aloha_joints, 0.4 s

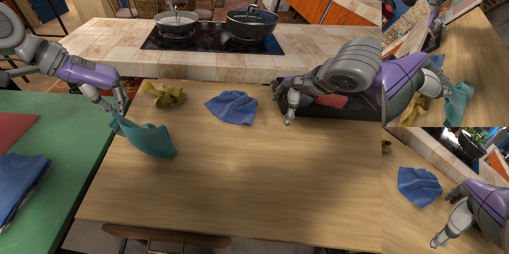R joints 116 66 -95 112 -123 62 -122, 545 -276 962, 0 0 -100, 100 -6 0, 90, tips 15 -6 124, 21 99 126, 4 99 125, -13 100 122. L joints 130 67 -102 108 121 -55 -42, 467 182 1025, 2 -7 -100, -27 96 -7, 0, tips 15 -40 125, 21 -55 127, 5 -46 124, -13 -47 122. Torso joints 426. Base. Head 0 49. Camera 166 0 1305, 66 0 -75, 0 -100 0
[2.264, 1.164, -1.787, 1.891, 2.117, -0.960, -0.736, 0.00, 0.015, -0.040, 0.125, 0.021, -0.055, 0.127, 0.005, -0.046, 0.124, -0.013, -0.047, 0.122, 2.018, 1.161, -1.661, 1.948, -2.154, 1.080, -2.133, 0.94, 0.015, -0.006, 0.124, 0.021, 0.099, 0.126, 0.004, 0.099, 0.125, -0.013, 0.100, 0.122, 0.426, 0.000, 0.000, 0.000, 0.001, 0.850]

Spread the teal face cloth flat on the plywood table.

[2.286, 1.133, -1.766, 1.892, 2.117, -0.974, -0.686, 0.00, 0.017, -0.066, 0.115, 0.020, -0.038, 0.120, 0.005, -0.042, 0.122, -0.013, -0.047, 0.122, 2.018, 1.161, -1.661, 1.948, -2.154, 1.080, -2.133, 0.94, 0.015, -0.006, 0.124, 0.021, 0.099, 0.126, 0.004, 0.100, 0.125, -0.013, 0.100, 0.122, 0.426, 0.000, 0.000, 0.000, 0.002, 0.849]
